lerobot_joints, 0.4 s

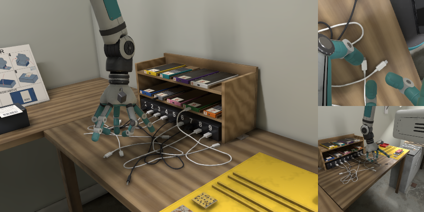R joints -5 54 112 161 -28 94, 449 -2 76, -22 -17 -96, -33 94 -9, 41, tips 0 -30 132, 107 -35 133, 17 24 132, -15 21 135, -108 -35 133. Torso joints 863. Base. Camera 165 -793 459, 45 83 -34, 86 -50 -7
{"j1.pos": -5.2, "j2.pos": 54.4, "j3.pos": 111.9, "j4.pos": 161.4, "j5.pos": -28.4, "j6.pos": 93.9, "grip.pos": 26, "thumb_x.pos": 0.0, "thumb_y.pos": -29.8, "thumb_z.pos": 132.4, "index_x.pos": 107.2, "index_y.pos": -34.8, "index_z.pos": 133.2, "middle_x.pos": 17.3, "middle_y.pos": 24.0, "middle_z.pos": 132.4, "ring_x.pos": -15.2, "ring_y.pos": 21.2, "ring_z.pos": 135.1, "little_x.pos": -108.3, "little_y.pos": -34.9, "little_z.pos": 132.9, "t1.pos": 863.3, "forward.pos": 0.0, "left.pos": 0.0, "turn_left.pos": 0.0}

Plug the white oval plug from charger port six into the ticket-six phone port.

{"j1.pos": -5.2, "j2.pos": 54.4, "j3.pos": 111.9, "j4.pos": 161.4, "j5.pos": -28.4, "j6.pos": 93.9, "grip.pos": 27, "thumb_x.pos": 0.0, "thumb_y.pos": -29.8, "thumb_z.pos": 132.4, "index_x.pos": 70.9, "index_y.pos": -23.4, "index_z.pos": 151.4, "middle_x.pos": 17.2, "middle_y.pos": 24.6, "middle_z.pos": 132.2, "ring_x.pos": -16.4, "ring_y.pos": 23.0, "ring_z.pos": 141.8, "little_x.pos": -72.1, "little_y.pos": -23.7, "little_z.pos": 151.3, "t1.pos": 863.3, "forward.pos": 0.0, "left.pos": 0.1, "turn_left.pos": 0.0}
